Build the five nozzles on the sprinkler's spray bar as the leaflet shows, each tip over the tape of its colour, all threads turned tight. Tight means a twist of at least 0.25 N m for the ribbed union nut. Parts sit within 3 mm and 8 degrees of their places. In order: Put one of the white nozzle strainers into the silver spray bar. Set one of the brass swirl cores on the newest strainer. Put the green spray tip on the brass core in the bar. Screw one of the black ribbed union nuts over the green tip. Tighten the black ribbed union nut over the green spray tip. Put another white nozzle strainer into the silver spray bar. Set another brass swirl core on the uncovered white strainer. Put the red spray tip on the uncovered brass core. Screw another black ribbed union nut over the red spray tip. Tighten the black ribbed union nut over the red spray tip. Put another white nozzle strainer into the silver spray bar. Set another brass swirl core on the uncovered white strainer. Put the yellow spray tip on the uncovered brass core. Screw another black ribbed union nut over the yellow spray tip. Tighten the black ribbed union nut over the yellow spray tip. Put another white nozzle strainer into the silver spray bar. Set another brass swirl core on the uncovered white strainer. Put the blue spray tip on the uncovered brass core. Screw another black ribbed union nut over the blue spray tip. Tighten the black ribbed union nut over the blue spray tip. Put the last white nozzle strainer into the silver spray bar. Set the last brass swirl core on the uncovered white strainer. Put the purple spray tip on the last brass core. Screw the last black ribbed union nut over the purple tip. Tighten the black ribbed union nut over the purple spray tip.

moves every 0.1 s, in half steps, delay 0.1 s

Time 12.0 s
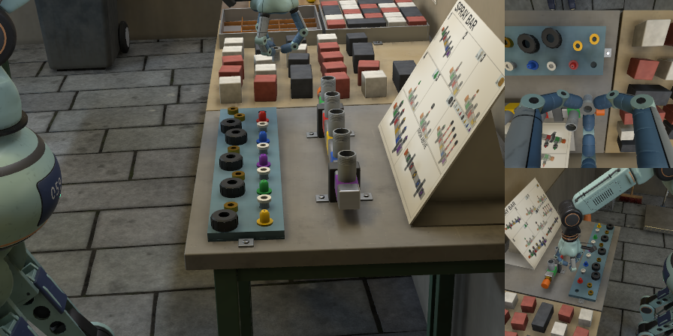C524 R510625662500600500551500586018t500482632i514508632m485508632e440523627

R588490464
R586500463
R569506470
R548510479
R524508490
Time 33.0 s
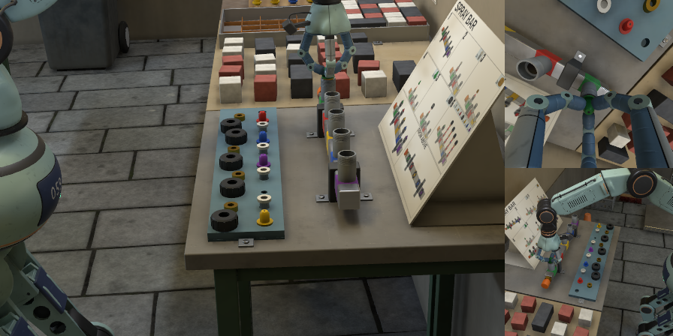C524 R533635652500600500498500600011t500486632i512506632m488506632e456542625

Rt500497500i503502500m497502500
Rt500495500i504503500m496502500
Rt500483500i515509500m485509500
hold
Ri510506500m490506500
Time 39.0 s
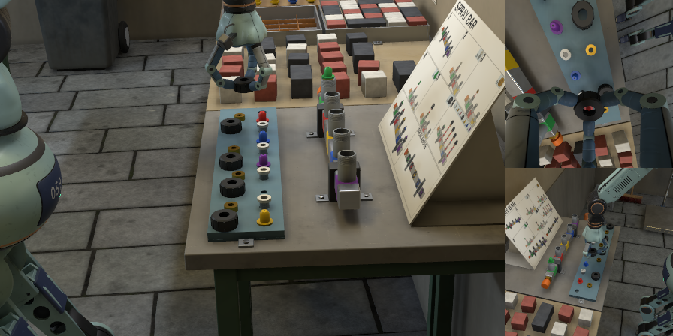C524 R493631631501600500430500571037t500474632i523514632m476514632e429512612

R565474534500464500500
R566484536501464498500
R570492538501466498500
R574498539500466500500
R576500539500466500500
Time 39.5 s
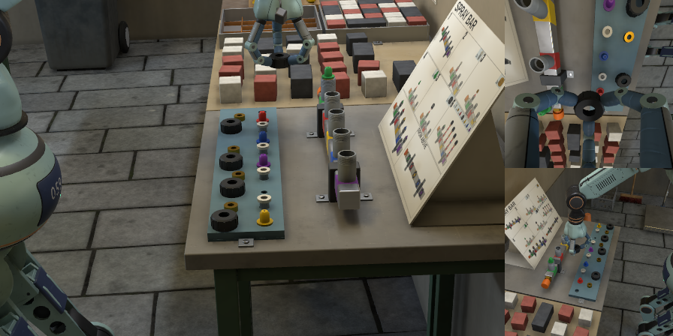C524 R511624640500600500410500544037t500474632i523514632m476514632e438519617

R580502540501468498500
R578504540501472498500
R561508533501482498500
R541510523
R520506510
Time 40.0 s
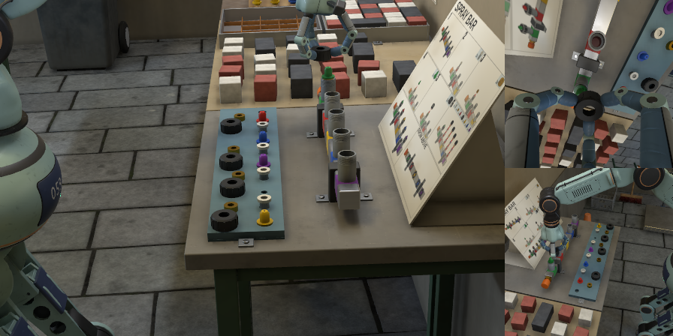C524 R531625651499600500402499519037t500474632i523514632m476514632e452536623

hold
hold
hold
hold
hold
hold
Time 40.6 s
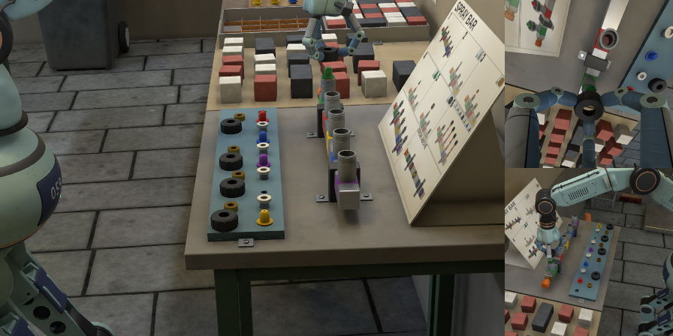C524 R533626652500600500402500519037t500474632i523514632m476514632e454539624

R500516500
R500534500
R502540501
R500536500
R500530500
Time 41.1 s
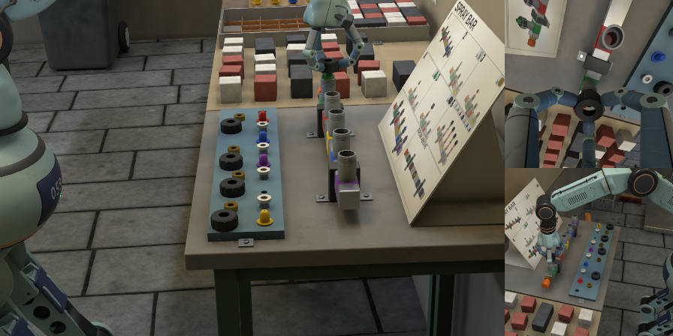C524 R533633652500600500402500519037t500474632i523514632m476514632e455541625

R500522500
R500514500
R500508500
hold
hold
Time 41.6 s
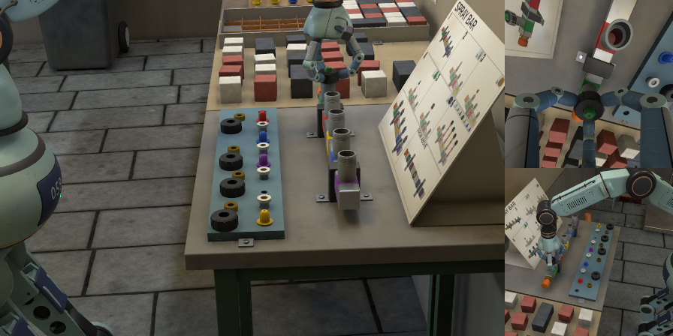C524 R533637652500600500402500519037t500474632i523514632m476514632e457543625

R500500500500544500500
R500500500502588501500
R500500500502602501500
R500500500499604502500
R500500500499606502500
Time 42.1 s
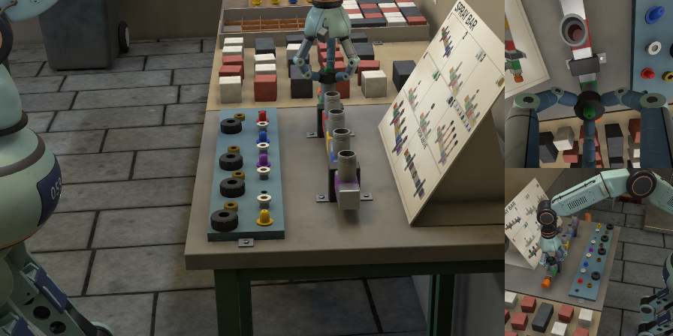C524 R533637652500600500431500572037t500474632i523514632m477514632e456543625

R500500500502604501500
R500500500502606501500
R500500500500604500500
R499500502500606500500
R499500502502606501500
